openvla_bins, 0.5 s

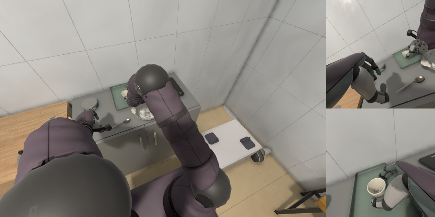R -253 -94 930, -73 32 61, 19 -76 62, 41, tips 15 12 139, 24 68 141, 6 68 140, -9 32 67, -22 32 60. L -308 69 659, -2 27 96, 46 86 -23, 13, tips 16 -21 122, 16 -63 122, 7 -35 80, -9 -33 70, -22 -32 62. Camera 692, 0 -63 -77

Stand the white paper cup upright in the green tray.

129 129 128 128 128 128 87 128 128 128 128 128 128 128 128 128 128 128 128 128 128 128 128 128 128 128 128 128 29 128 128 128 128 128 128 128 128 128 128 128 128 128 128 128
